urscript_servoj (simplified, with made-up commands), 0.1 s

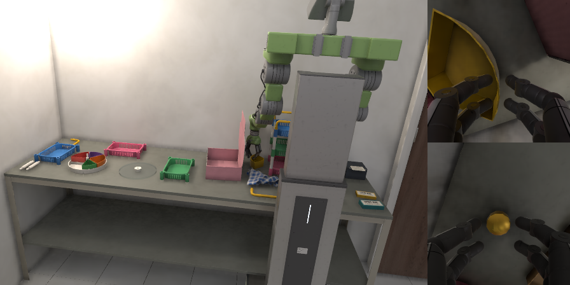R joints -7 13 26 37 153 90 -49, 536 -145 789, 0 0 -100, -88 -48 0, 44, tips 18 -30 147, 18 30 147, -18 29 146, -18 -30 146. L joints 7 11 33 32 27 -91 -95, 543 252 804, 0 0 -100, 43 90 0, 16, tips 18 16 147, 18 -16 147, -18 -16 146, -18 16 147. Torso joints 838. Base. Camera -1475 322 1635, 93 9 -35, 11 -99 5
right: servoj([-0.1147, 0.2264, 0.4479, 0.6465, 2.6783, 1.5736, -0.8487])
right: rq_move(166)
right: set_thumb([0.018, -0.030, 0.147])
right: set_index([0.018, 0.030, 0.147])
right: set_middle([-0.018, 0.029, 0.146])
right: set_ring([-0.018, -0.030, 0.146])
left: servoj([0.1158, 0.1964, 0.5755, 0.5598, 0.4686, -1.5857, -1.6633])
left: rq_move(223)
left: set_thumb([0.018, 0.016, 0.147])
left: set_index([0.018, -0.016, 0.147])
left: set_middle([-0.018, -0.016, 0.146])
left: set_ring([-0.018, 0.016, 0.147])
set_torso([0.838])
set_base([0.000, 0.000, 0.0000])

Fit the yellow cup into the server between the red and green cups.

right: rq_move(180)
right: set_thumb([0.018, -0.025, 0.147])
right: set_index([0.018, 0.025, 0.147])
right: set_middle([-0.018, 0.025, 0.146])
right: set_ring([-0.018, -0.025, 0.146])
left: rq_move(240)
left: set_thumb([0.018, 0.010, 0.147])
left: set_index([0.018, -0.010, 0.147])
left: set_middle([-0.018, -0.011, 0.146])
left: set_ring([-0.018, 0.010, 0.147])
